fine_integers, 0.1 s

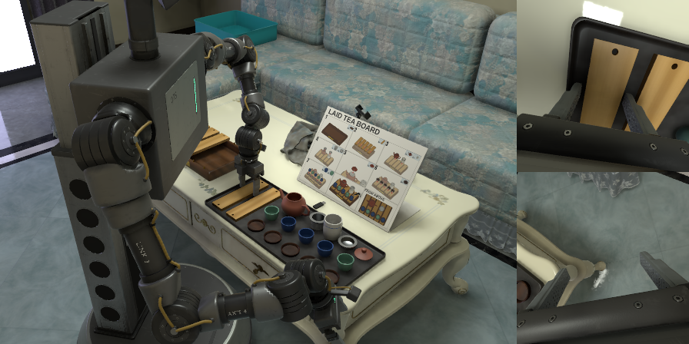R 559 -189 547, 47 14 -87, 13 -99 -9, 110. L 184 447 471, 0 0 -100, 80 -59 0, 65. Base. Camera 522 -1008 1505, -17 82 -54, 98 21 0
55858,-18871,54735,-29200,-1558,-7498,11000,18353,44684,47087,28040,14135,-12,6519,0,0,0

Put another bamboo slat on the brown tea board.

55857,-18871,54732,-29200,-1560,-7500,11000,18387,44668,47002,28040,14127,-10,4519,1,4,-2
